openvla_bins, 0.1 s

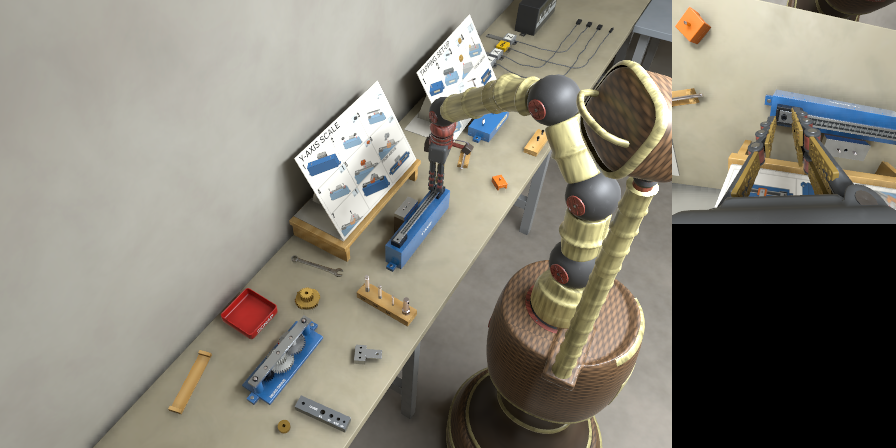R 318 -132 1891, 6 65 76, -38 72 -59, 25. Base. Camera 1472, -7 -66 -75

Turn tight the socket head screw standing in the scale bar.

128 129 127 126 99 94 49 128 128 128
